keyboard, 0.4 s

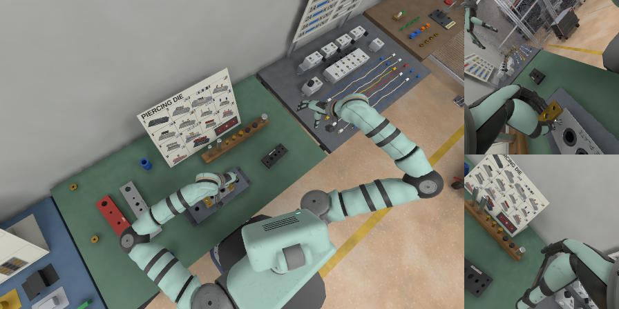R 357 721 443, 0 100 0, -61 0 79, 81, tips 13 -10 103, 20 89 104, 5 90 105. L 56 896 213, -1 100 0, -80 -1 -60, 19, tips 13 -24 104, 20 -56 105, 5 -56 105. Base. Camera 1844, 8 93 36, 100 -8 0

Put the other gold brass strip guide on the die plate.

L> f10 w1 k1 x15
